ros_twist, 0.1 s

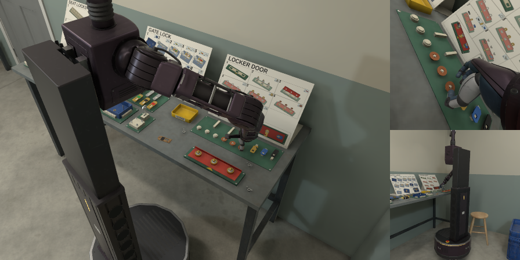R 473 -207 829, 0 0 -100, 75 66 0, 21, tips 14 16 91, 14 62 91, 6 37 62, -8 33 55, -18 33 50. Base. Camera -311 -772 1803, 49 54 -68, 74 -67 0

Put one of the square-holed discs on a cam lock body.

twist: {linear: {x: 0.000, y: 0.000, z: -0.027}, angular: {x: 0.08, y: -0.05, z: 0.09}}
gripper: {position: 0.021}
thumb: {thumb_x: 0.000, thumb_y: 0.000, thumb_z: 0.000}
index: {index_x: 0.000, index_y: 0.000, index_z: 0.000}
middle: {middle_x: 0.000, middle_y: 0.000, middle_z: 0.000}
ring: {ring_x: 0.000, ring_y: 0.000, ring_z: 0.000}
little: {little_x: 0.000, little_y: 0.000, little_z: 0.000}
cmd_vel: {linear: {x: 0.000, y: 0.000}, angular: {z: 0.00}}
